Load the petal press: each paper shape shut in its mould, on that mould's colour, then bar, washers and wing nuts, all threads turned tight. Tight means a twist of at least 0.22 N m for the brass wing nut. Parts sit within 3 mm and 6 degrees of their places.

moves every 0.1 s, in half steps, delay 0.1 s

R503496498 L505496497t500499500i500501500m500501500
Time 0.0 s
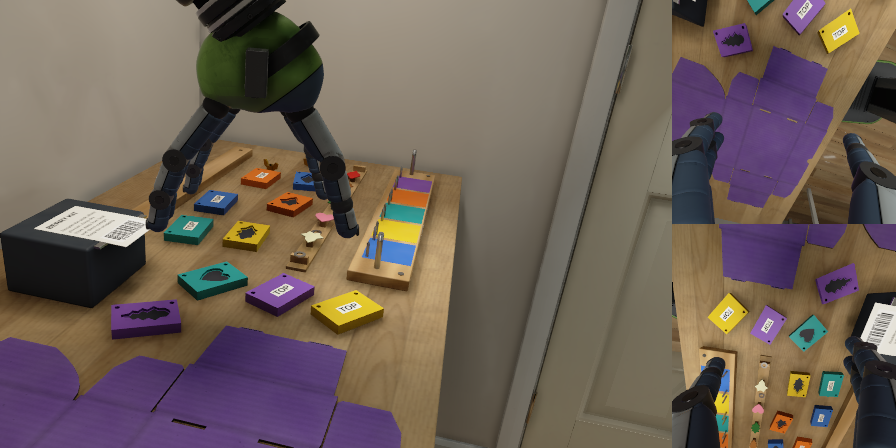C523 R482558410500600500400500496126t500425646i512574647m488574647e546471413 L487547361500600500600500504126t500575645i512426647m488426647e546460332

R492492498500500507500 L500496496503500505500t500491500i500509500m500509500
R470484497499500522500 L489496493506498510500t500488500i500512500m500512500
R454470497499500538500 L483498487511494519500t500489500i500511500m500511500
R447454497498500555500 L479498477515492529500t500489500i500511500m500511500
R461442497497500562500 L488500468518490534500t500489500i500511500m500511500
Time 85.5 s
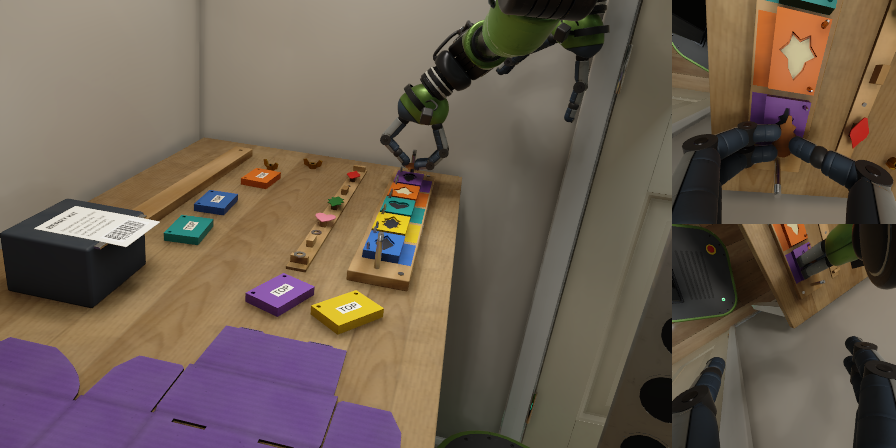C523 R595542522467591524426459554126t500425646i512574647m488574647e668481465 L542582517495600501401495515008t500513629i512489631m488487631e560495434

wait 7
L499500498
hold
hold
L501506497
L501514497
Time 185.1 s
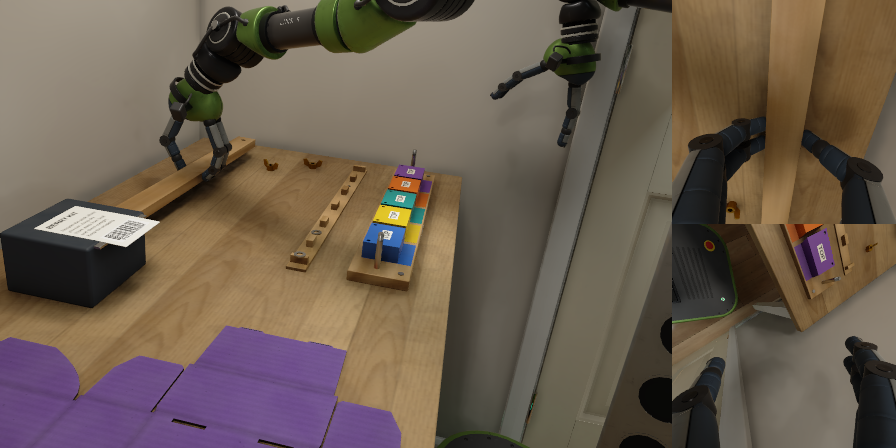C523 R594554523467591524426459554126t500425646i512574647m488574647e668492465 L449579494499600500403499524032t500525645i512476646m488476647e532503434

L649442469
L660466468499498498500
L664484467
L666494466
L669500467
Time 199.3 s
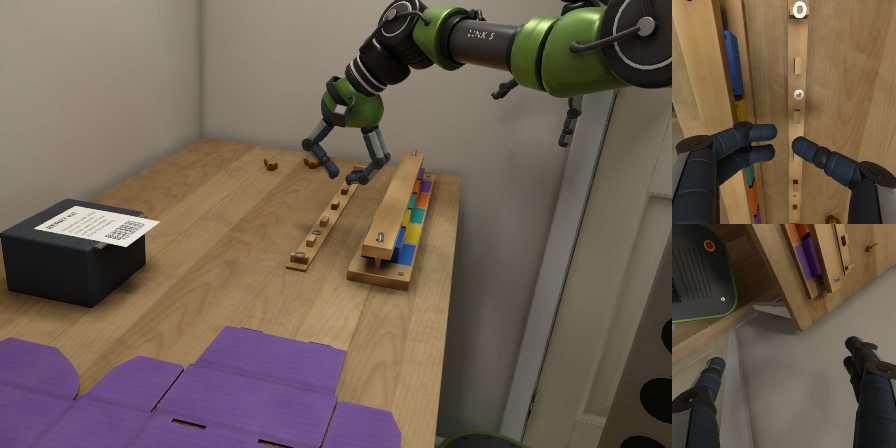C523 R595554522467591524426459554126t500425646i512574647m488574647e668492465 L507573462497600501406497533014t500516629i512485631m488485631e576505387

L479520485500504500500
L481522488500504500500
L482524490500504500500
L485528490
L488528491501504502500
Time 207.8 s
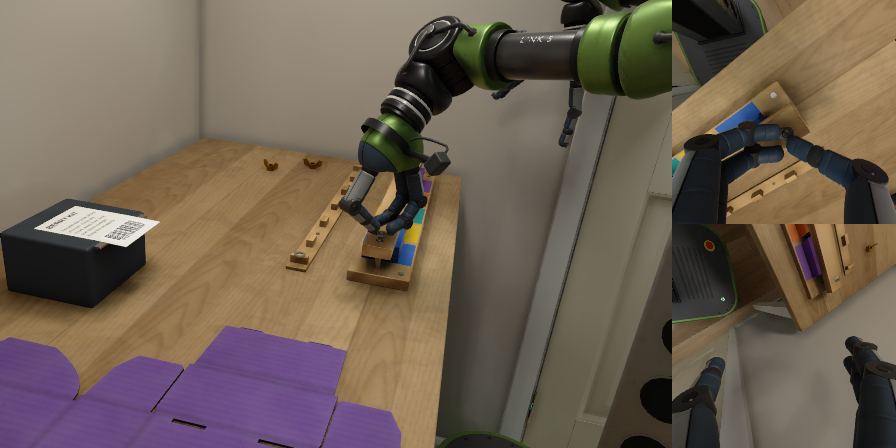C523 R595553522467591524426459554126t500425646i512574647m488574647e668492465 L520578428498600498420497440003t500511629i512489631m488493630e587499375

L500510500
L500510500
L500510500
L500508500
hold
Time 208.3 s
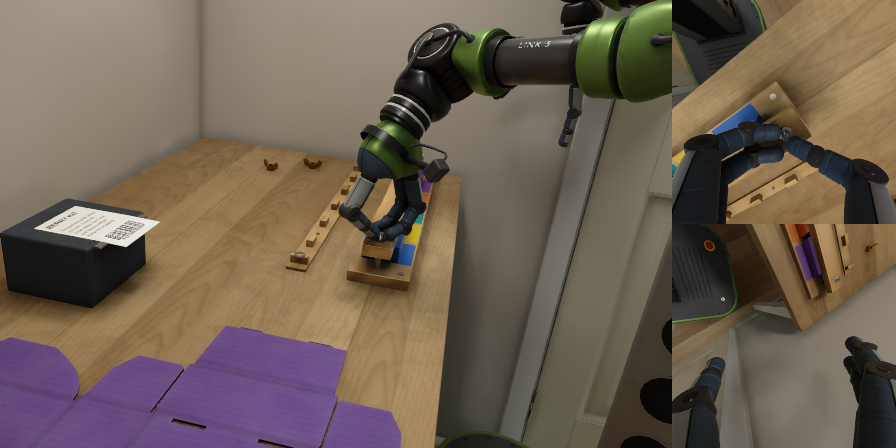C523 R595553522467591524426459554126t500425646i512574647m488574647e668492465 L520580428497600498420496440003t500511629i512489631m488493630e587499376

L500500500
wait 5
Lt500498499
Lt500499500i500501500
Lt500501500i500499500m500499500
Lt500502500i500498500m500498500
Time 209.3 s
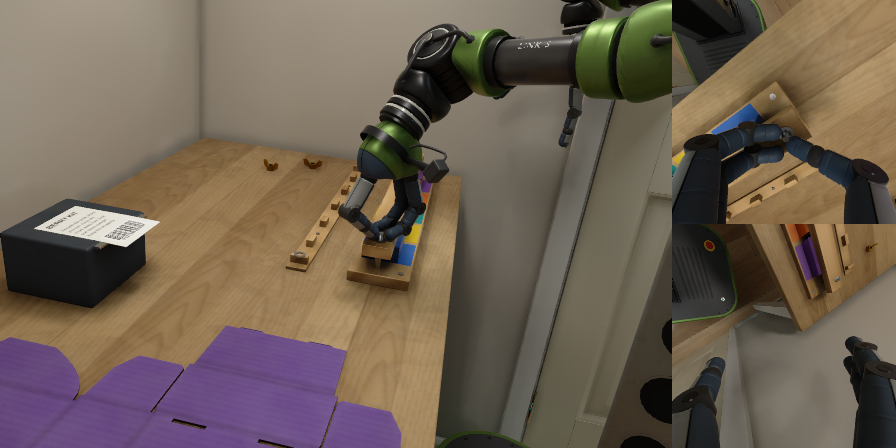C523 R595553522467591524426459554126t500425646i512574647m488574647e668492465 L520580428498600498420497440003t500511629i512489631m488493630e587499376

Lt500504500i500496500m500496500
Lt500505500i500495500m500495500
Lt500507500i500494500m500492500
Lt500507500i500495499
Lt500503500i500496499
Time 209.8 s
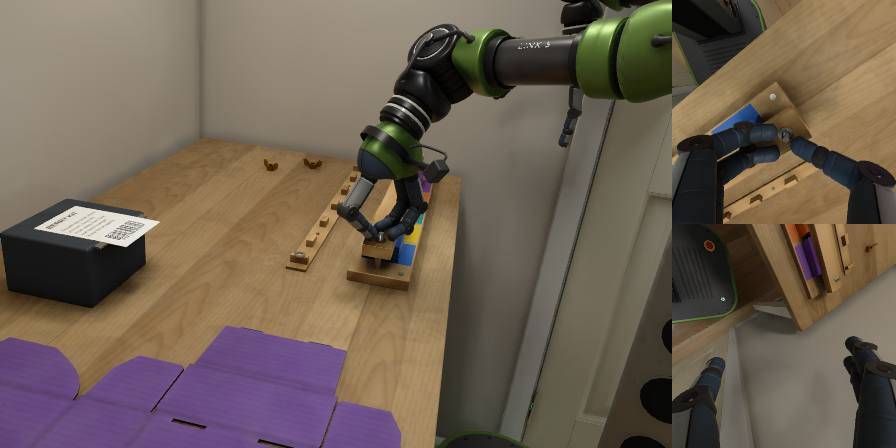C523 R595553522467591524426459554126t500425646i512574647m488574647e668492465 L520580428498600498420497440015t500517629i512484631m488487630e587499376

Li500498499
L501498502i500501500
Lm500499500
Lt500499500
L500488500
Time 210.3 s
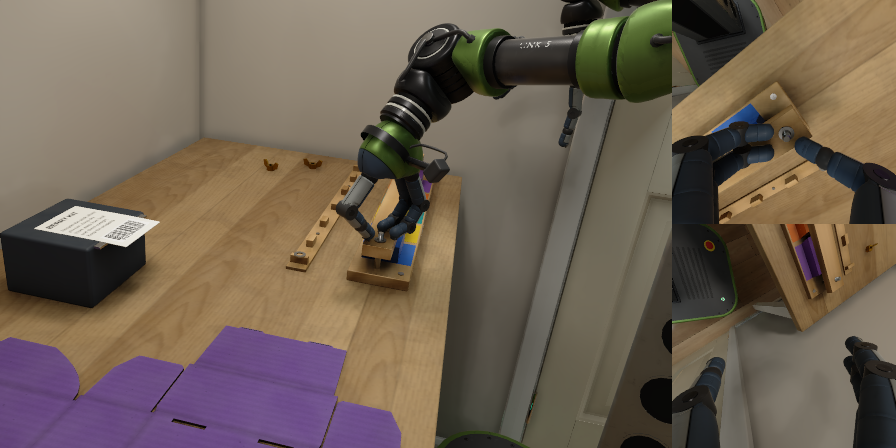C523 R595553522467591524426459554126t500425646i512574647m488574647e668492465 L520580428498600498420497440019t500519629i512482630m488483630e587499375

L496476500500498500500t500501500i500499500m500499500
L468462505500482500500t500501500i500499500
L433456512500462500500
L401468517500440500500
L384488520500424500500
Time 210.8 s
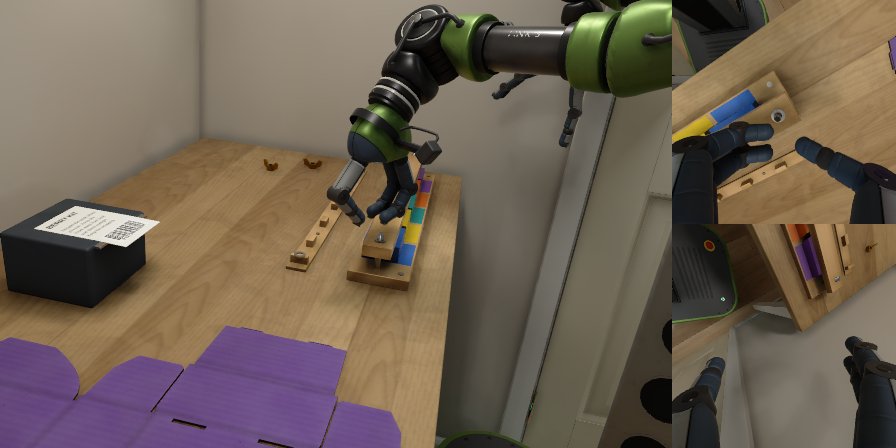C523 R595553522467591524426459554126t500425646i512574647m488574647e668492465 L512573429498600498431497428020t500519629i512482630m488483630e586502384

L387524518500418500500
L402552514500420500500
L433564509498438501500
L463558504498458501500
L487542501
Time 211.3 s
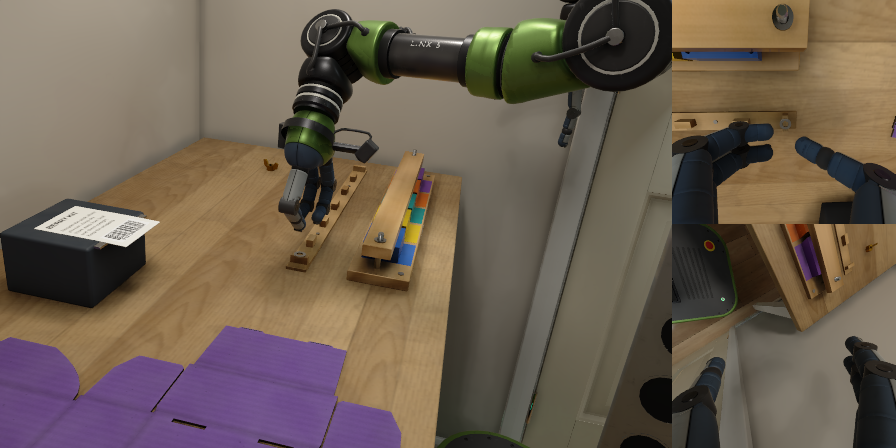C523 R594554522467591524426459554126t500425646i512574647m488574647e668492465 L494582432499600497474497404020t500519629i512482630m488483630e569509403

L497528499
L500516500500498500500
L500510500
hold
hold
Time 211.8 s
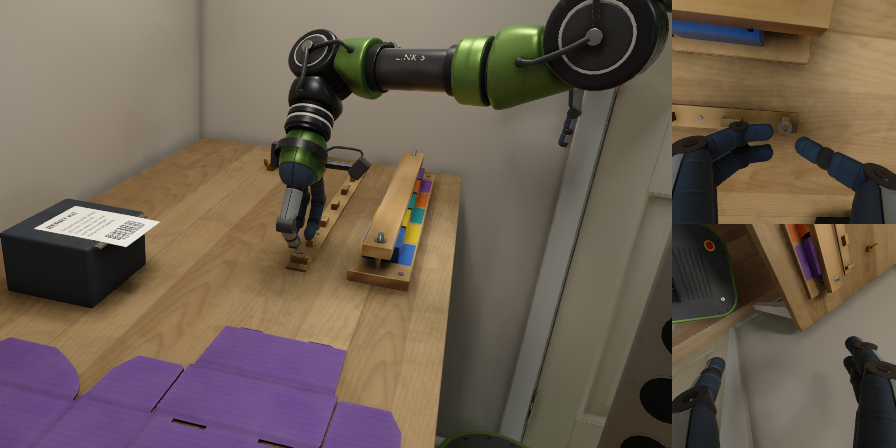C523 R595554522467591524426459554126t500425646i512574647m488574647e668492465 L494586432500600497478497403020t500519629i512482630m488483630e567509405

hold
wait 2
L503510501
L503518501
L503524501
L500520500
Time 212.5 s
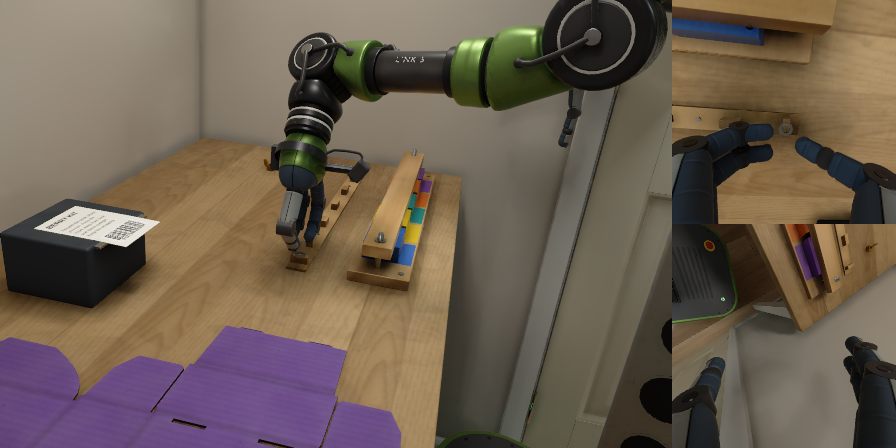C523 R595554522467591524426459554126t500425646i512574647m488574647e668492465 L494588432500600497477497403020t500519629i512482630m488483630e567509405

L500514500
hold
hold
Lt500496500i500504500m500504500
Lt500495500i500505500
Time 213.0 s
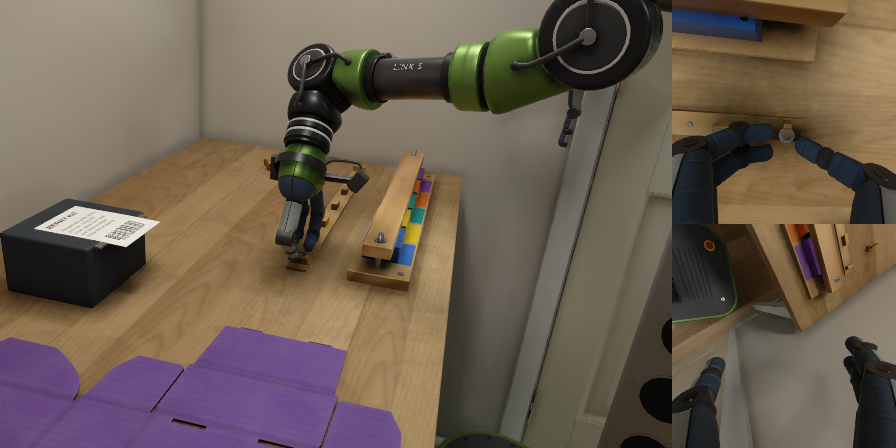C523 R595554522467591524426459554126t500425646i512574647m488574647e668492465 L494590432500600497477497403020t500519629i512482630m488483630e566509405

Lm500505500
Lt500495500i500505500m500505500
Lt500495500i500505500m500505500
Lt500495500i500505500m500505500
Lt500495500i500505500m500505500
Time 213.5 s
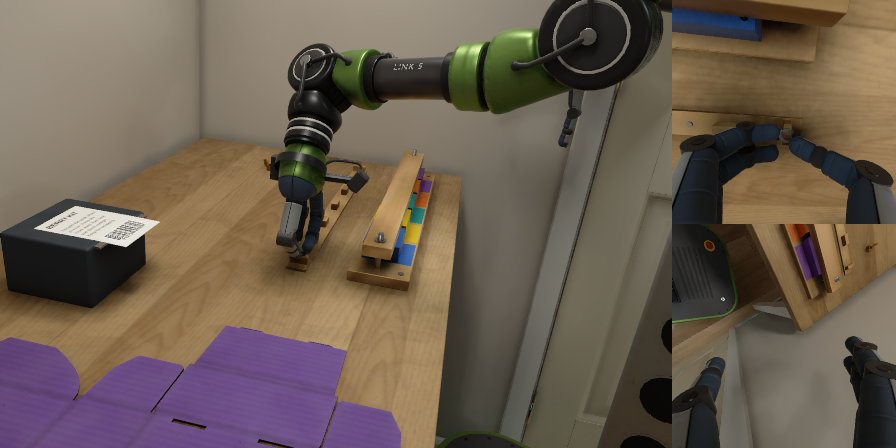C523 R595554522467591524426459554126t500425646i512574647m488574647e668492465 L494590432500600497477497403005t500512629i512489631m488490630e566509405

Lt500495500i500500499m500505500
Lt500495500i500500499m500504500
Lt500499499i500502499m500500499
Lt500499498i500504498m500499499
hold
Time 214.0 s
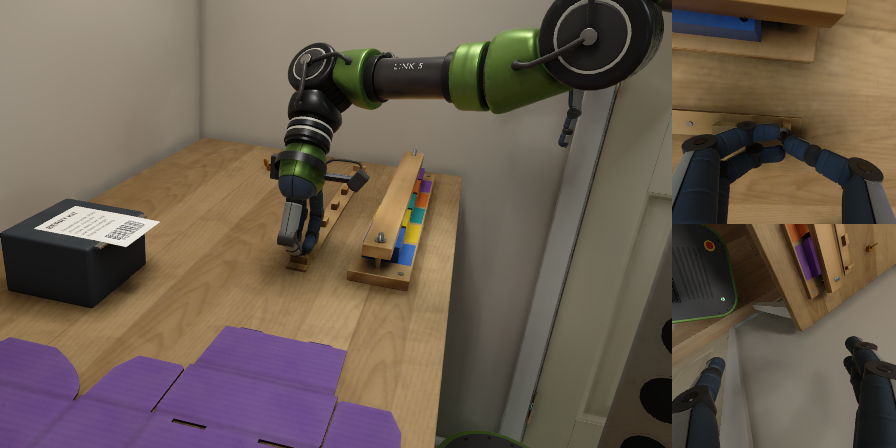C523 R595554522467591524426459554126t500425646i512574647m488574647e668492465 L494590432500600497477497403000t500509630i512488631m488494630e567509405

hold
Li500504499
hold
hold
L500498500
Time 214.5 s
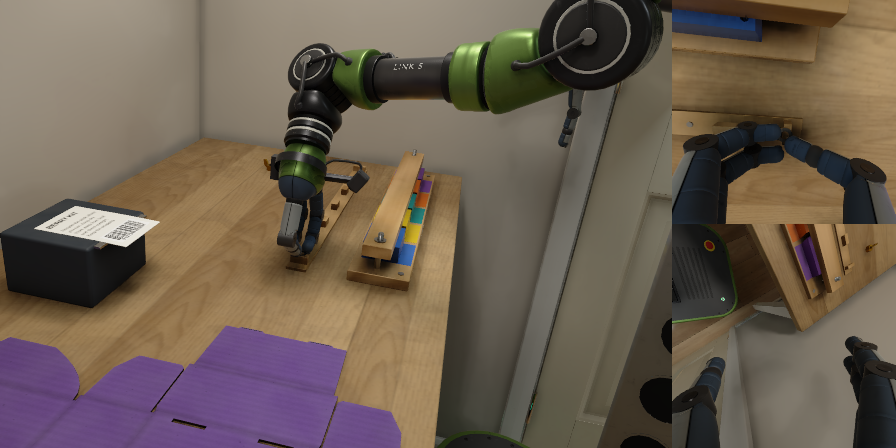C523 R595554522467591524426459554126t500425646i512574647m488574647e668492465 L494590432500600497477497403001t500509629i512489631m488493629e566509405

L500496500
L500494500
L500490500
L503476501500502500500
L506458506500504500500
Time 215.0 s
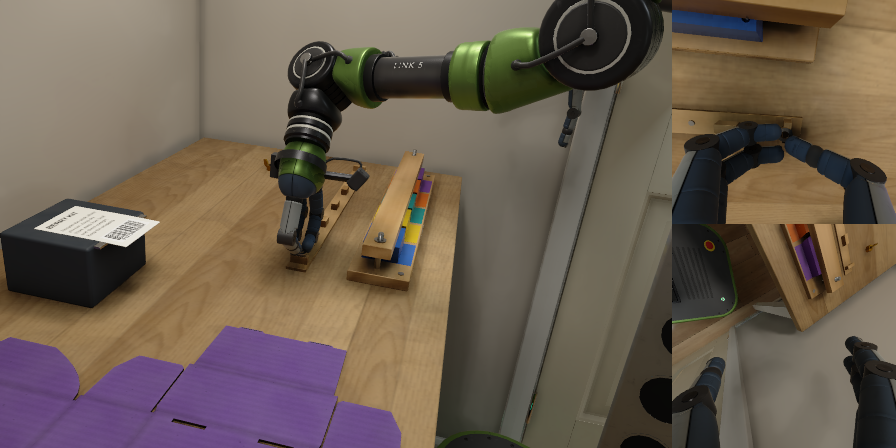C523 R595554522467591524426459554126t500425646i512574647m488574647e668492465 L494589432500600497477497403001t500510629i512489631m488493629e567509405

L517430529500512500500
L530412559500520500500
L547418591500528500500
L559438614500534500500
L567464628501538497500
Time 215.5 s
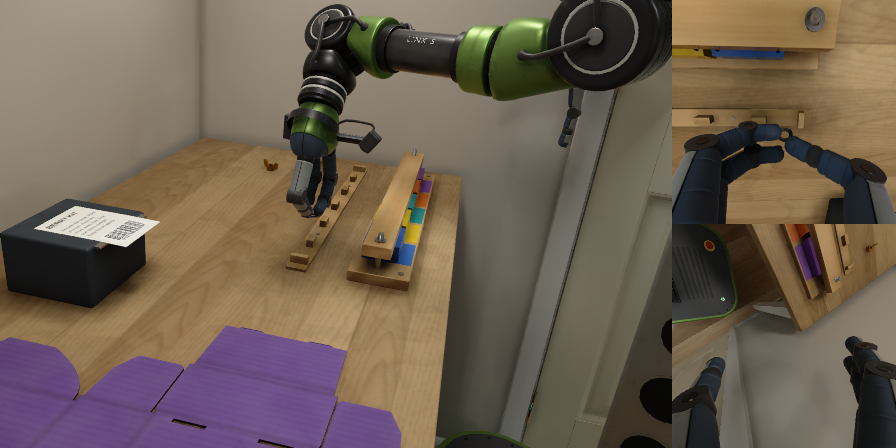C523 R595553522467591524426459554126t500425646i512574647m488574647e668492465 L499575442499600496466496406001t500510629i512489631m488493629e567509402

L572480636501542497500
L573492638501544497500
L572498641502546499500
L574500640502546499500
L574500640502548499500
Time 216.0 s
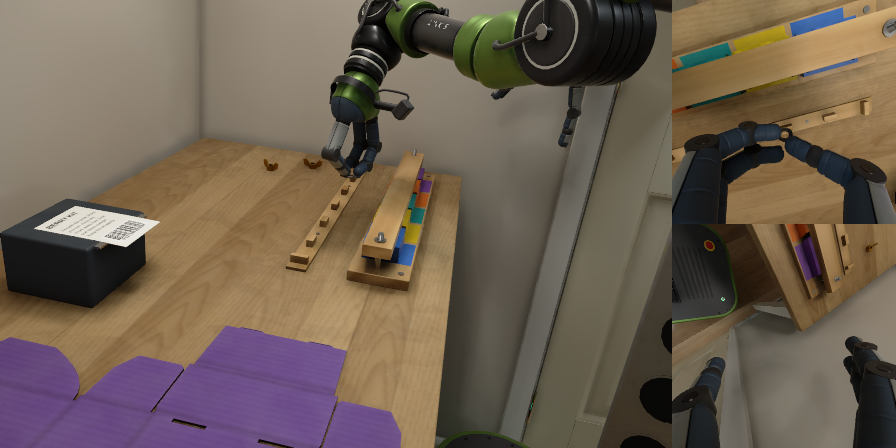C523 R595554522467591524426459554126t500425646i512574647m488574647e668492465 L513571469498600496440496420001t500510629i512489631m488493629e560510409

L574500640502548499500
L572502641502548499500
L572500641502546499500
L574500640502544499500
L574498640502542499500
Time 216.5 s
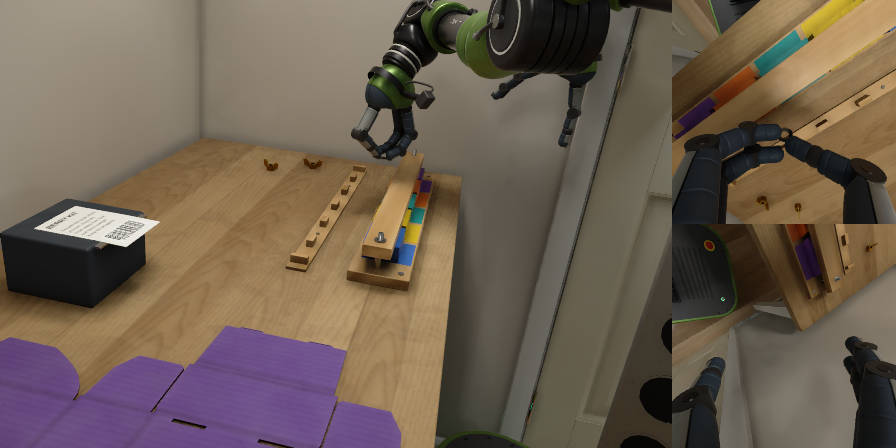C523 R595554522467591524426459554126t500425646i512574647m488574647e668492465 L527572498497600497417496444001t500510629i512489631m488493629e557508427

L572498636502540499500
L570498633502534499500
L564498623502528499500
L551498598502520499500
L536500569502514499500
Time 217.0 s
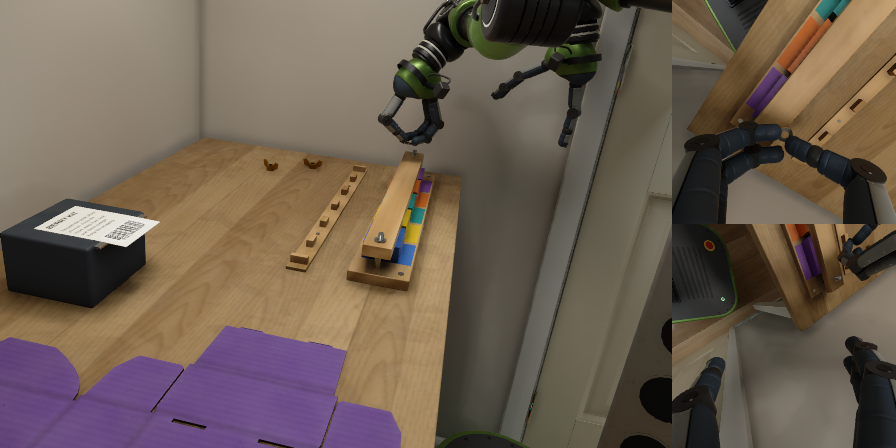C523 R595554523467591524426459554126t500425646i512574647m488574647e668492465 L541572526496600498406496466001t500510629i512489631m488493629e560502449

L521504536
L511508514
L504508502
L499508498
hold
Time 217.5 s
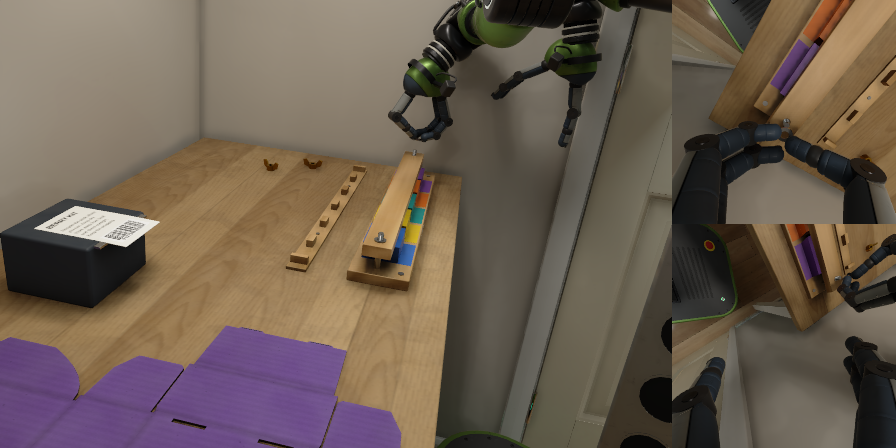C523 R595554523467591524426459554126t500425646i512574647m488574647e668492465 L545573532497600499404496471001t500510629i512489631m488493629e561499454

hold
hold
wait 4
L500498496
hold
hold
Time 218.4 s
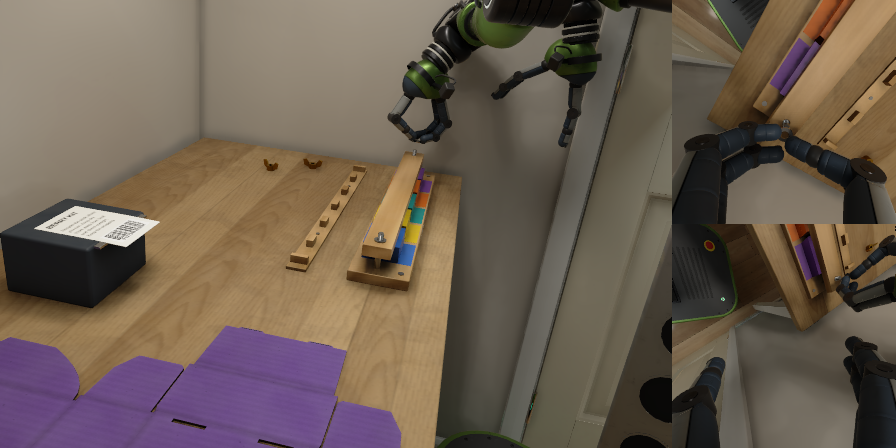C523 R595554523467591524426459554126t500425646i512574647m488574647e668492465 L545573532497600499404497471001t500510629i512489631m488493629e561499454

hold
L499508494
L498516492
L496520493
L498518497
hold
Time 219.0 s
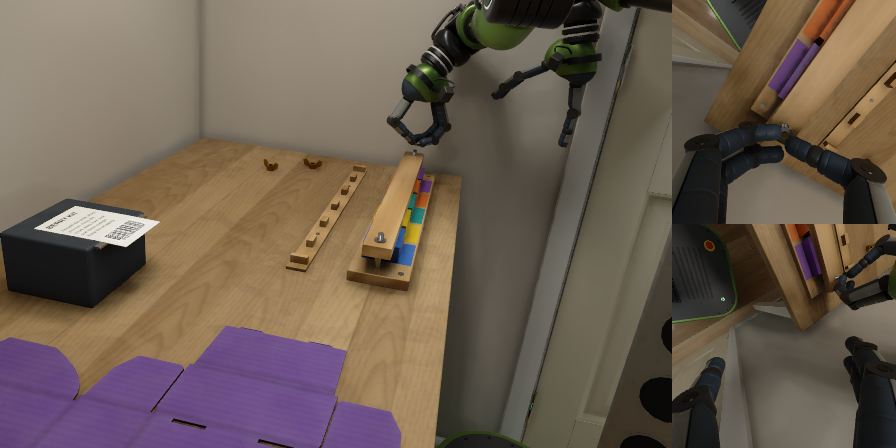C523 R595554523467591524426459554126t500425646i512574647m488574647e668492465 L544576532497600499404497471001t500510629i512489631m488493629e560499454

hold
L501500497500500500500
L501500497
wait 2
L499500498
L500502500
L498506501
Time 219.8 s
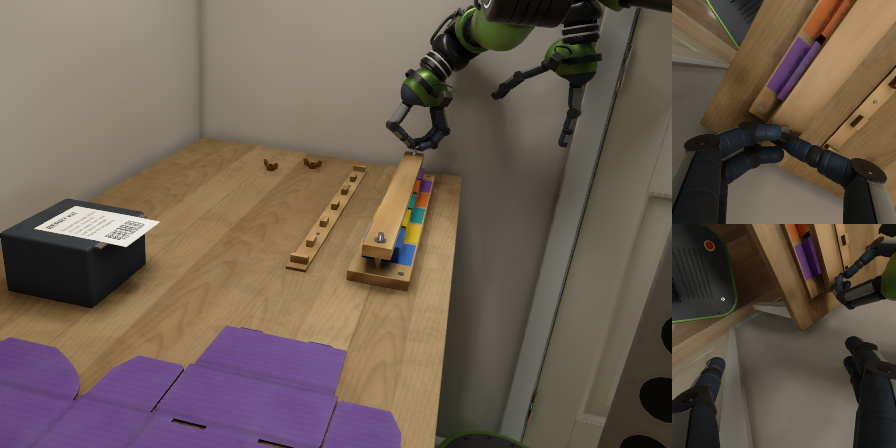C523 R595554523467591524426459554126t500425646i512574647m488574647e668492465 L544577532497600499404496471001t500510629i512489631m488493629e560499454

L500508500
L499510498
L499508498
L501508497
L501508497
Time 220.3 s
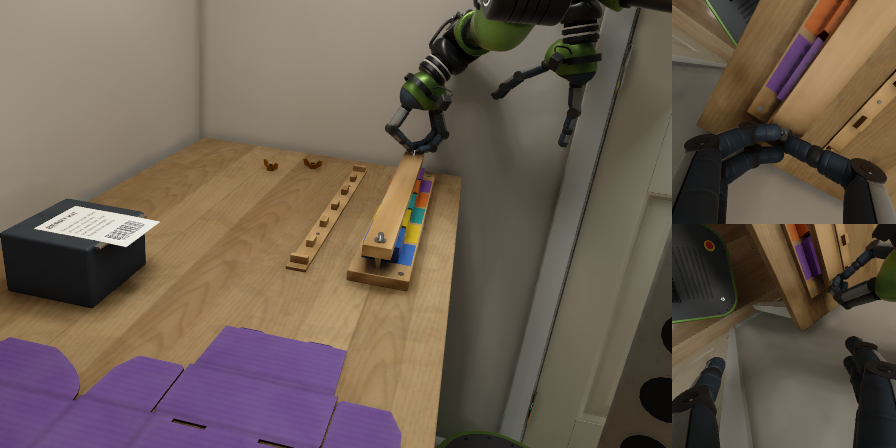C523 R595554523467591524426459554126t500425646i512574647m488574647e668492465 L544579532497600499404496471001t500510629i512489631m488493629e560498455

L501508497
hold
hold
hold
Li500502499
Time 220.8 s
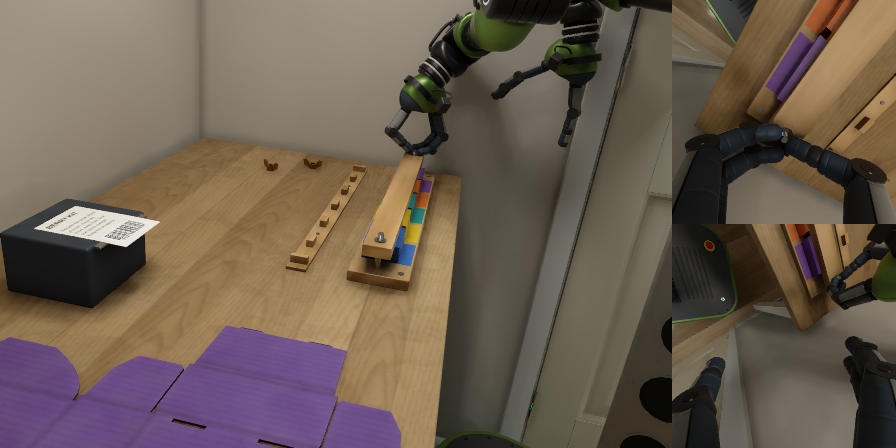C523 R595554523467591524426459554126t500425646i512574647m488574647e668492465 L544580532497600499404497471001t500510629i512490631m488493629e560498456

Lt500499500i500501500
Lt500501500i500499500m500499500
Lt500502500i500498500m500497500
Lt500504500i500496500m500496500
Lt500505500i500495500m500495500
Lt500508501i500492501m500493501
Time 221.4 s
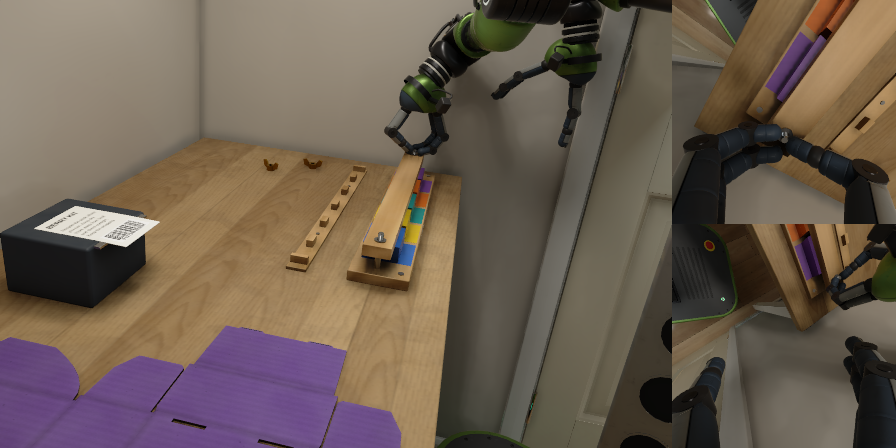C523 R595554523467591524426459554126t500425646i512574647m488574647e668492465 L544580532497600499404497471005t500512629i512488630m488491629e560498456

Lt500508501i500492500m500494501
Lt500508501i500493500m500495501
hold
L499500498i500499500
Lt500501500
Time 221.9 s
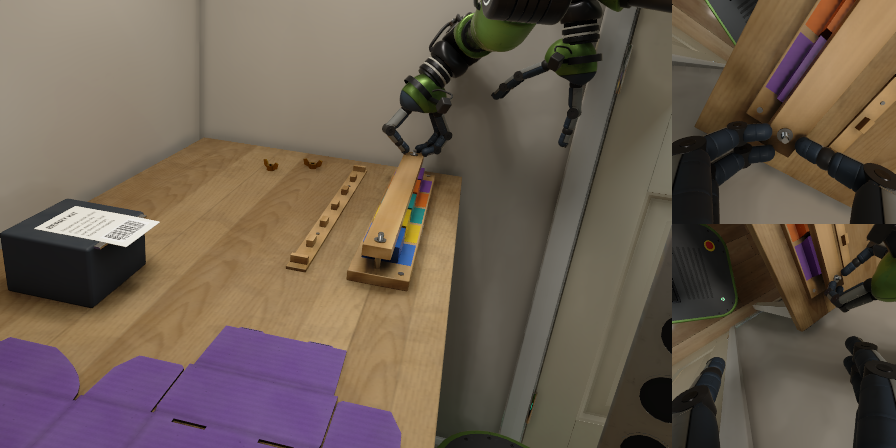C523 R595554523467591524426459554126t500425646i512574647m488574647e668492465 L544580532497600499404496471022t500521629i512480630m488484630e560498456

L499496498t500498500i500502500m500501500
L499484498
L499470498t500497500
L499464498
L501468497i500502500m500498500
L501478497
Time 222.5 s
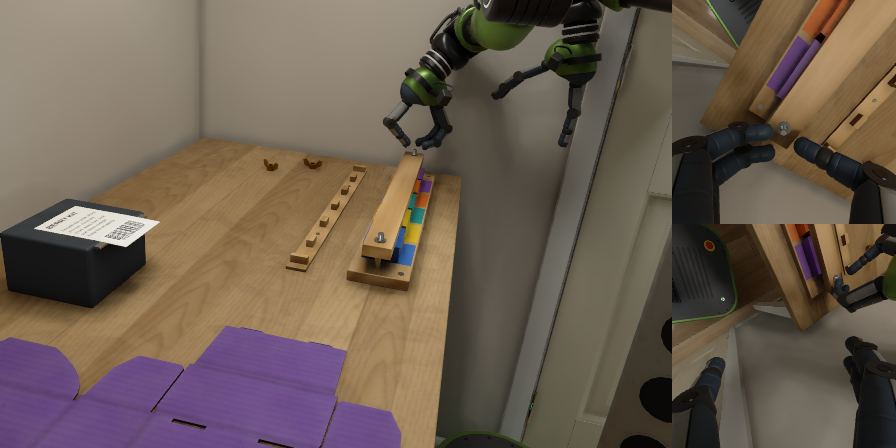C523 R595554523467591524426459554126t500425646i512574647m488574647e668492465 L544575532497600499404497471017t500518629i512482630m488484630e560499454

hold
hold
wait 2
Lt500503503i500498502m500498502
Lt500515512i500486511m500486511
Lt500536519i500465518m500466518
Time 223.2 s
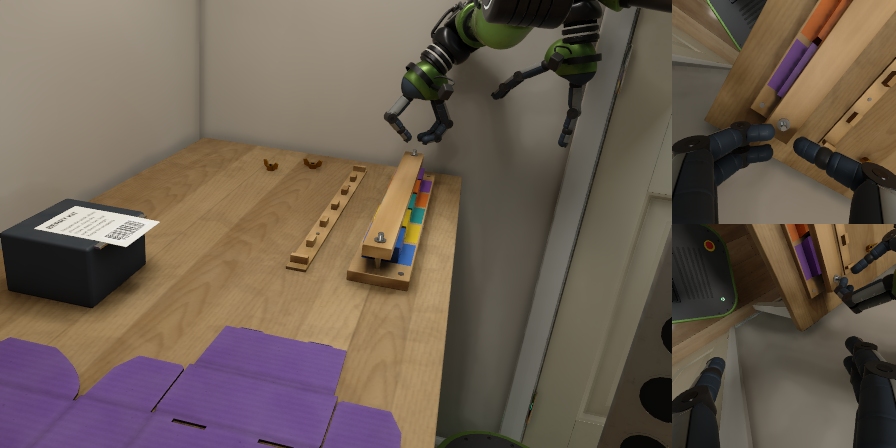C523 R595554523467591524426459554126t500425646i512574647m488574647e668492465 L544574532497600499404496471020t500519630i512482631m488482632e560499454

Lt500548514i500455515m500456515
Lt500542505i500460506m500461506
hold
hold
Lt500505499i500493499m500493499
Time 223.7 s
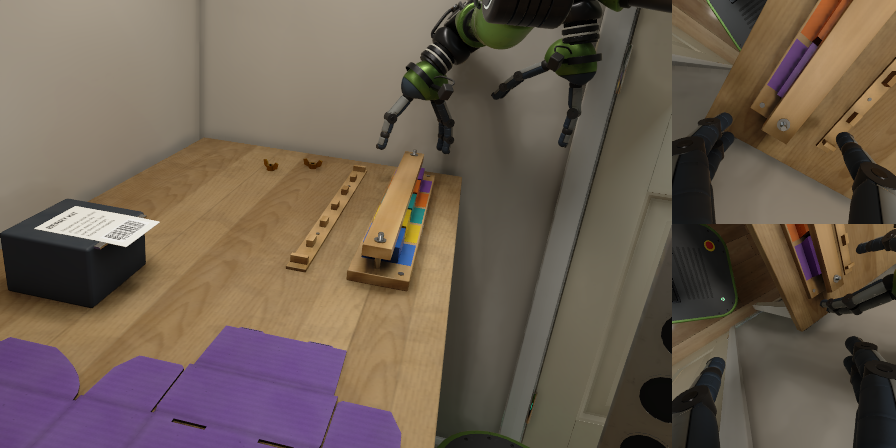C523 R595554523467591524426459554126t500425646i512574647m488574647e668492465 L544574532497600499404496471122t500572646i512432648m488433648e560499454

Li500495499m500494499
L496500498502492499500t500492500i500508499m500507499
L491500496503480498500t500488500i500511500m500511500
L483498494507460496500t500489500i500511500
L472498491510438494500t500490499i500510499m500510499
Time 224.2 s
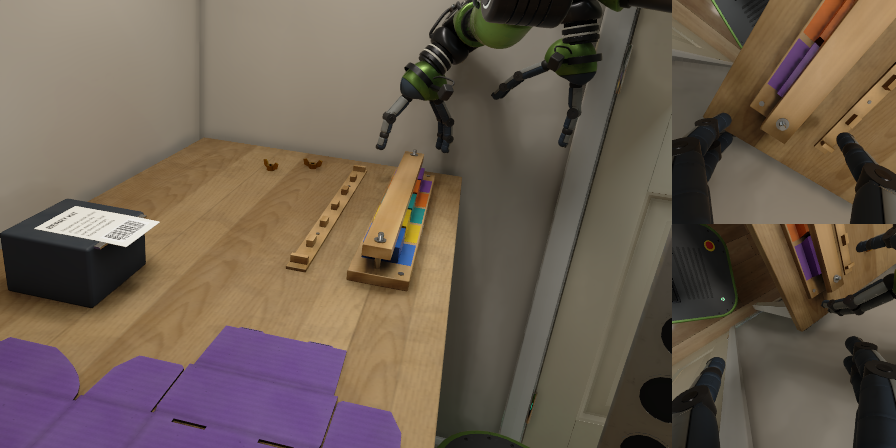C523 R595554523467591524426459554126t500425646i512574647m488574647e668492465 L543574532498600500408498462109t500564646i512438647m488438647e560499454

L460498491512422493500t500489499i500511499m500510499
L454500493515414494500t500489500i500511500m500510500
L452498494515412494500t500488500i500512500m500512500
L451498496518412494500t500488500i500513500m500512500
L452498498518410494500t500488500i500512500m500511500
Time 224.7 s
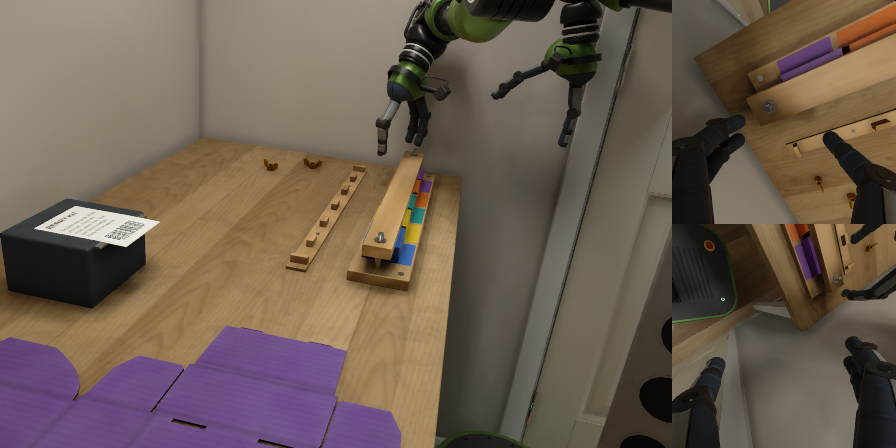C523 R595554523467591524426459554126t500425646i512574647m488574647e668492465 L534574531500600510444508418077t500548646i512455647m488454647e554498456

L453500500518410494500t500488500i500512500m500512500
L454500502515410494500t500488500i500512500m500512500
L456498501513410495500t500488500i500512500m500512500
L458498500510410494500t500488500i500512500m500512500
L459498497509410495500t500488500i500512500m500512500
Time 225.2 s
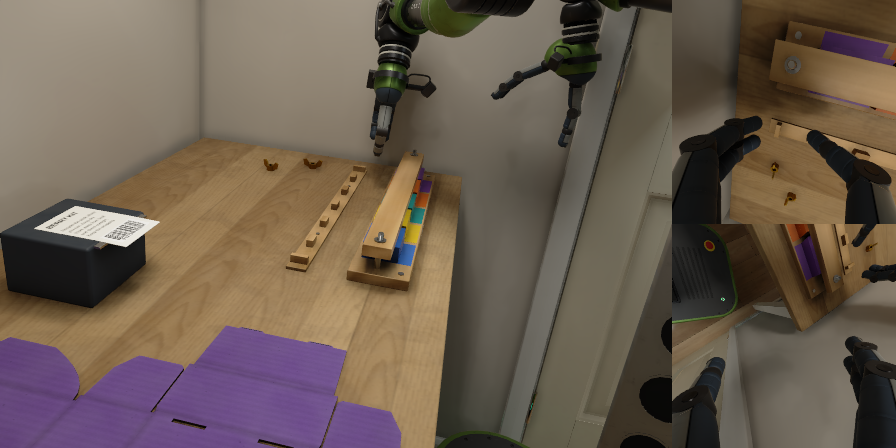C523 R595554523467591524426459554126t500425646i512574647m488574647e668492465 L525574532494598519504519402042t500530646i512472647m488470647e548497457

L462498495506410494500t500497499i500502499m500502499
L464498494504408495500t500496499i500503499m500503499
L465498493503408493500t500499500i500501500m500501500
L465498493501408495500t500496500i500503500m500504500
L468498493501408495500i500503500
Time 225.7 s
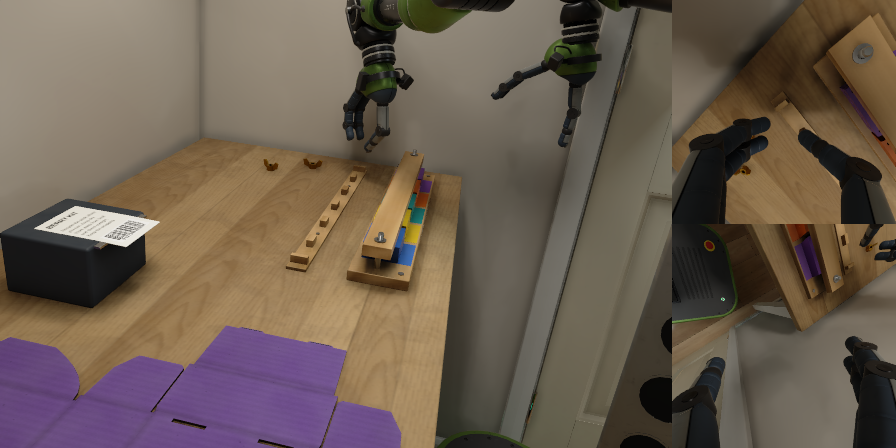C523 R595554523467591524426459554126t500425646i512574647m488574647e668492465 L517574531486598515563521425029t500523645i512478646m488477646e542496457

L467498496500408496500t500498500i500502500
L468498498499408494500t500498500
L469498500499410494500t500498500i500502500m500502500
L469498502499410494500t500499500i500500501m500501500
L470500504499410494500t500498500i500502500m500502500
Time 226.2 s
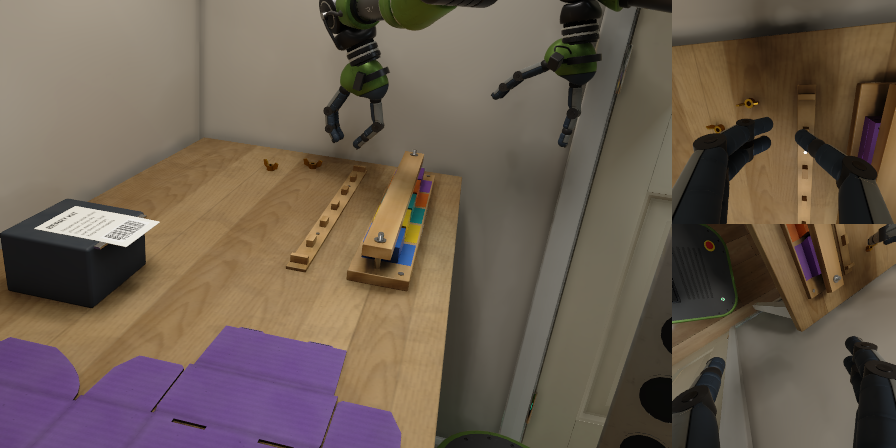C523 R594554523467591524426459554126t500425646i512574647m488574647e668492465 L510574531483599504596517478023t500520645i512480646m488480646e538495456

L469500507500408493500t500501500i500500501m500501500
L470502508500408493500
L469502511501408495500i500499500
L470502513501410495500
L470504516501410495500
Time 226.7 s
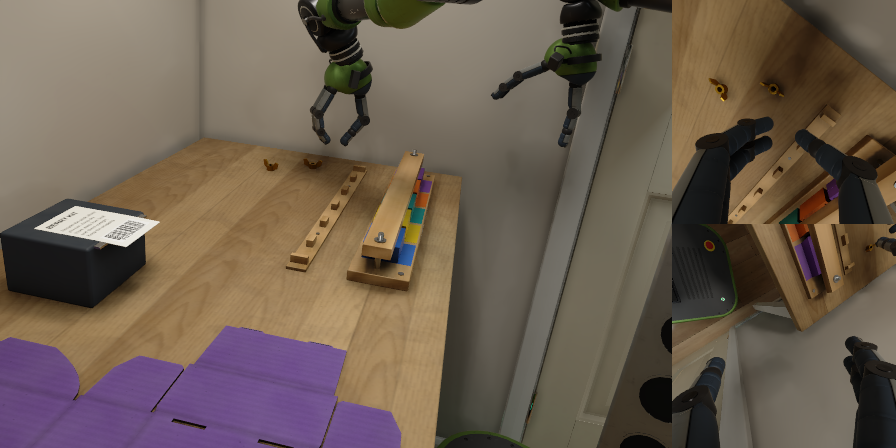C523 R595554523467591524426459554126t500425646i512574647m488574647e668492465 L504575533488599494591513540024t500521645i512480647m488480646e534494456

L469506518501410495500
L467510519504408495500
L468514521505408497500
L471520522508410498500
L477528521509414499500
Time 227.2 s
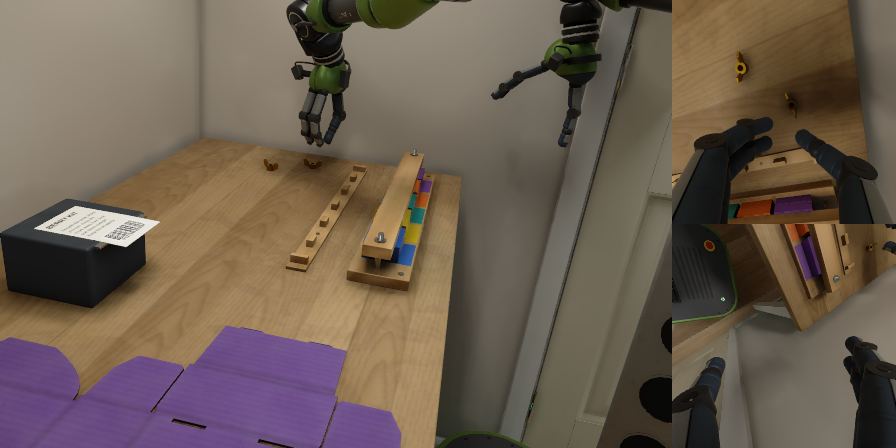C523 R594554523467591524426459554126t500425646i512574647m488574647e668492465 L498577537497600491548509587024t500521645i512480647m488480646e533494455

L483528519510426501500
L492526514509446499500
L497520507507466500500
L501516502
L502514499501492502500
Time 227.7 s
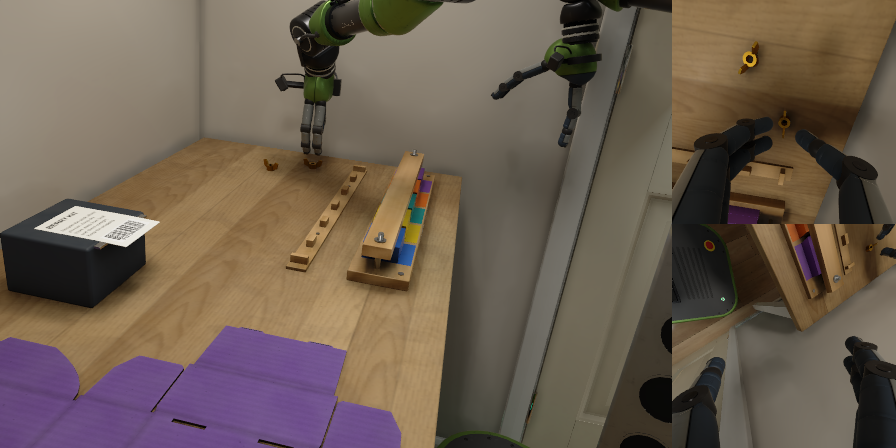C523 R595554523467591524426459554126t500425646i512574647m488574647e668492465 L496582540500600496513504599024t500521645i512480647m488480646e533494455

L502510499
hold
hold
hold
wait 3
L499510498
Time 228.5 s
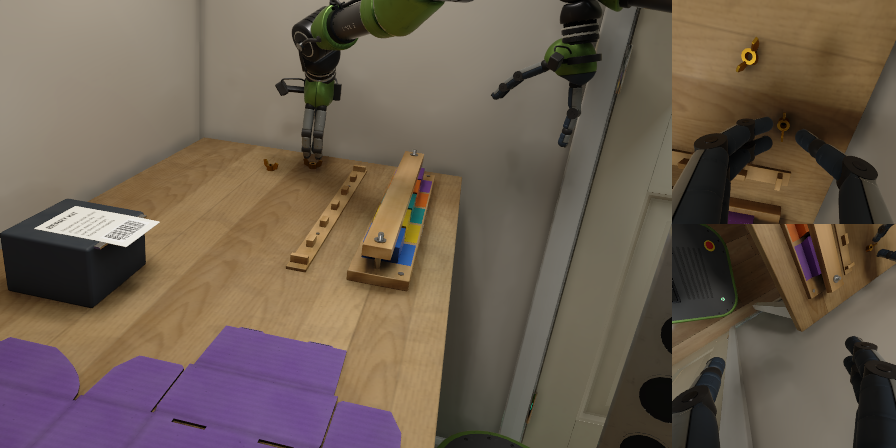C523 R595554523467591524426459554126t500425646i512574647m488574647e668492465 L496584540499600496512504599024t500521645i512480647m488480646e533494456

L500520500
L500526500
L502524499
L501520497
L501514497
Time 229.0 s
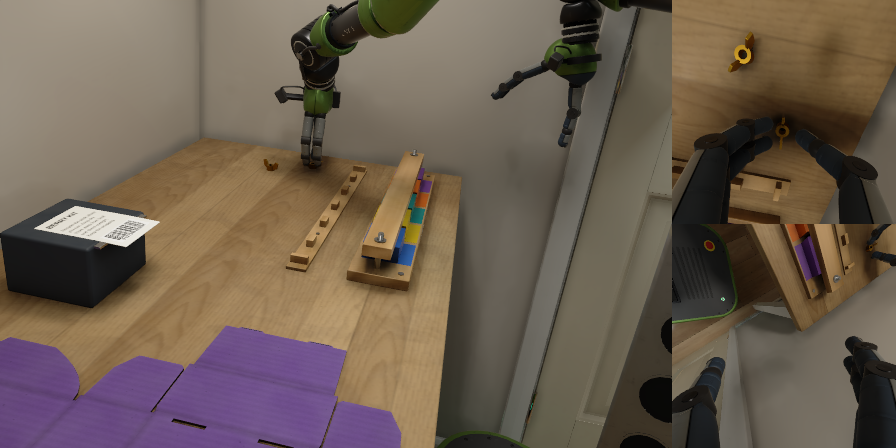C523 R594554523467591524426459554126t500425646i512574647m488574647e668492465 L496588541499600496512504599024t500521645i512480647m488480646e532492459

L501510497
hold
hold
Lt500500501
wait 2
L501500497t500501501
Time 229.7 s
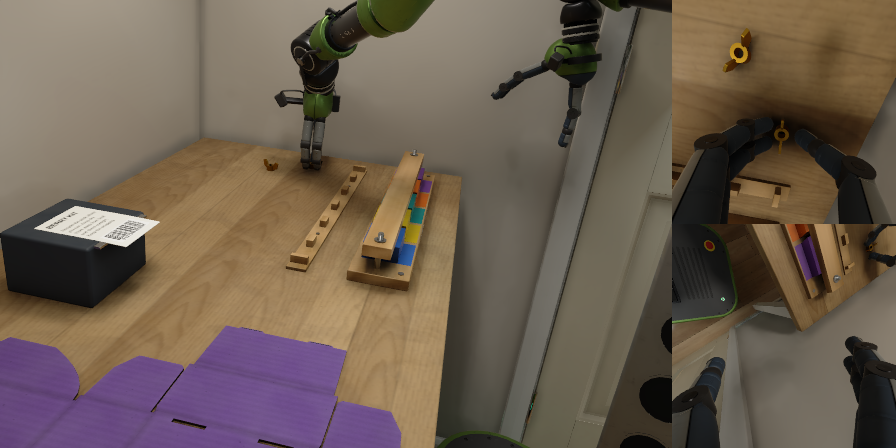C523 R595554523467591524426459554126t500425646i512574647m488574647e668492465 L496589541499600496512504599023t500520646i512480647m488480646e531491460

hold
hold
L501500497
Lt500502500
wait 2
Lt500495500i500505500m500504500
hold
Li500505500
Lt500495500i500505500m500504500
Lt500495500i500505500m500504500
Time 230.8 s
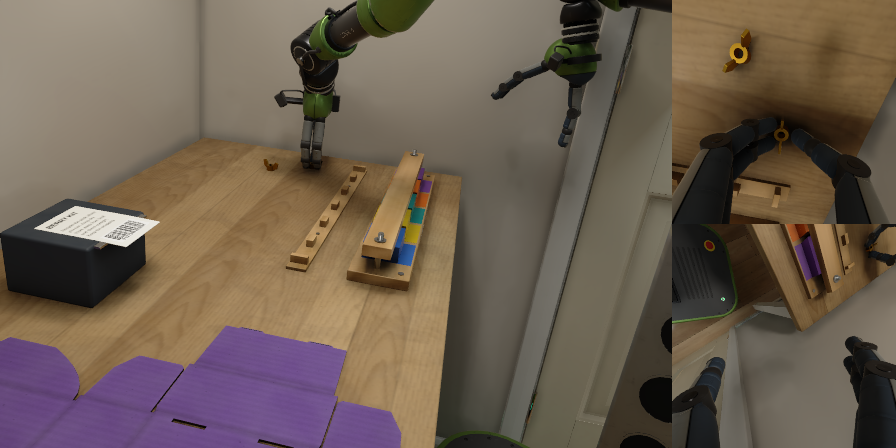C523 R595554523467591524426459554126t500425646i512574647m488574647e668492465 L495589541499600496512504599014t500516645i512485647m488484646e531491460

Lt500495500i500505500m500504500
Lt500495500i500505500m500504500
Lt500501500i500501500m500501501
Lt500497498i500503498m500502499
Lt500494497i500504497m500503498
